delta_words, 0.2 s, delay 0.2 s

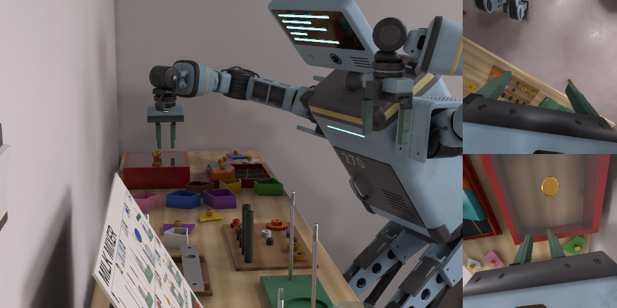R -199 444 2124, 1 100 0, -99 1 -15, 30. L 327 279 1462, 0 100 0, 44 0 -90, 110. Base. Camera 537, 0 22 98, 100 -1 0

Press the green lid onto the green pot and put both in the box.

R left 72 down 5 away 53 ccw 35 L right 0
